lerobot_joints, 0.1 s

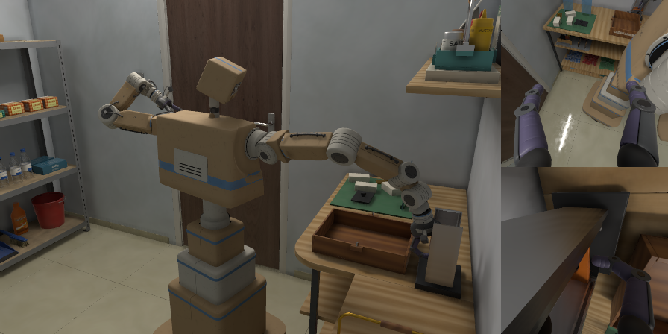R joints 23 107 -70 61 -31 24 -31, 159 -842 854, 21 -30 -93, -19 92 -34, 20, tips 0 -18 131, 0 18 130. L joints 89 123 -33 126 -77 75 166, 166 365 1157, 36 -72 -60, -86 -50 7, 126, tips 0 75 146, 0 -74 147. Torso joints 440. Base. Camera -1068 -1110 1554, 72 61 -33, 64 -76 -1
{"right_j1.pos": 23.0, "right_j2.pos": 106.7, "right_j3.pos": -70.0, "right_j4.pos": 61.2, "right_j5.pos": -30.9, "right_j6.pos": 24.4, "right_j7.pos": -31.5, "right_grip.pos": 16, "right_thumb_x.pos": 0.0, "right_thumb_y.pos": -18.4, "right_thumb_z.pos": 130.7, "right_index_x.pos": 0.0, "right_index_y.pos": 18.0, "right_index_z.pos": 129.7, "left_j1.pos": 88.9, "left_j2.pos": 123.2, "left_j3.pos": -32.6, "left_j4.pos": 125.9, "left_j5.pos": -76.7, "left_j6.pos": 74.6, "left_j7.pos": 165.8, "left_grip.pos": 100, "left_thumb_x.pos": 0.0, "left_thumb_y.pos": 74.6, "left_thumb_z.pos": 146.0, "left_index_x.pos": 0.0, "left_index_y.pos": -74.1, "left_index_z.pos": 146.5, "t1.pos": 440.0, "forward.pos": 0.0, "left.pos": 0.0, "turn_left.pos": 0.0}

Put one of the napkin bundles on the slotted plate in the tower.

{"right_j1.pos": 23.0, "right_j2.pos": 106.7, "right_j3.pos": -70.0, "right_j4.pos": 61.2, "right_j5.pos": -30.9, "right_j6.pos": 24.4, "right_j7.pos": -31.5, "right_grip.pos": 19, "right_thumb_x.pos": 0.0, "right_thumb_y.pos": -20.9, "right_thumb_z.pos": 130.5, "right_index_x.pos": 0.0, "right_index_y.pos": 19.2, "right_index_z.pos": 130.7, "left_j1.pos": 88.9, "left_j2.pos": 123.2, "left_j3.pos": -32.6, "left_j4.pos": 125.9, "left_j5.pos": -76.7, "left_j6.pos": 74.6, "left_j7.pos": 165.8, "left_grip.pos": 100, "left_thumb_x.pos": 0.0, "left_thumb_y.pos": 74.6, "left_thumb_z.pos": 146.0, "left_index_x.pos": 0.0, "left_index_y.pos": -74.1, "left_index_z.pos": 146.5, "t1.pos": 440.0, "forward.pos": -0.1, "left.pos": 0.0, "turn_left.pos": 0.0}
